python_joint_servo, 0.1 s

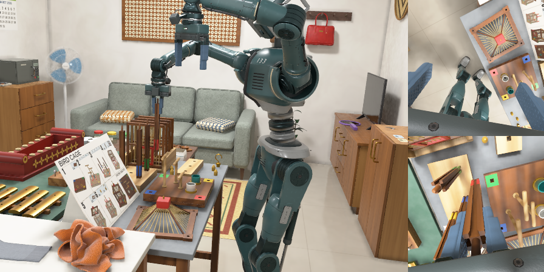R joints 114 44 -125 96 -74 71 -22, 491 -247 338, 1 0 -100, -91 40 -1, 20. L joints 146 45 -130 80 -55 101 -126, 460 329 597, 0 0 -100, 48 -88 0, 110. Torso joints 496. Base. Camera 714 1606 689, -23 -94 -24, -97 22 5
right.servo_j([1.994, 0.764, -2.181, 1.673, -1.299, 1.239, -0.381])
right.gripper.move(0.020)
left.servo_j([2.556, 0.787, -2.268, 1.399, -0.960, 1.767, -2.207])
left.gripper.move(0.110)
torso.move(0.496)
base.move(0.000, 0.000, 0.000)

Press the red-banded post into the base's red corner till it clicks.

right.servo_j([2.020, 0.860, -2.156, 1.914, -1.373, 1.258, -0.214])
right.gripper.move(0.000)
left.servo_j([2.557, 0.785, -2.268, 1.397, -0.959, 1.769, -2.207])
torso.move(0.494)
